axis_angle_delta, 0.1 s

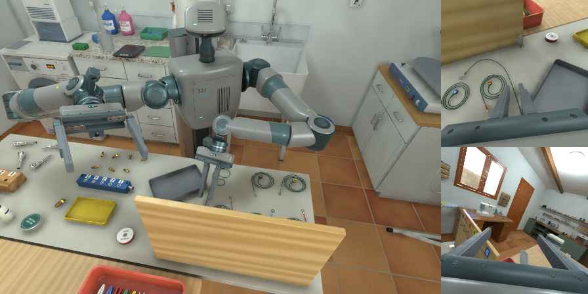R 567 -417 404, 99 12 -7, 14 -96 24, 128. L 479 -187 39, 45 -45 -77, -71 -71 0, 24. Camera 973 -356 750, -67 31 -67, 41 91 1

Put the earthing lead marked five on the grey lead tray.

right position: 0.0 0.0 0.0; rotation: -0.68 -0.73 0.01 0.1
left position: 0.0 0.1 -0.2
